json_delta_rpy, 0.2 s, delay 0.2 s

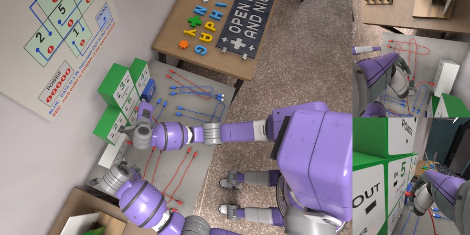R 641 -310 189, 38 -35 -86, -24 -93 28, 1, tips 18 35 106, 18 56 108, 7 44 63, -10 42 56. L 636 -51 229, 27 -70 -67, 44 -53 73, 11, tips 17 -28 106, 17 -66 108, 6 -43 75, -10 -40 66. Base. Camera 425 57 1094, 4 -35 -93, -99 -10 -1

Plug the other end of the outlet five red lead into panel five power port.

{"right": {"position": {"x": 1.6, "y": -0.3, "z": 0.2}, "grip": 0.00}}
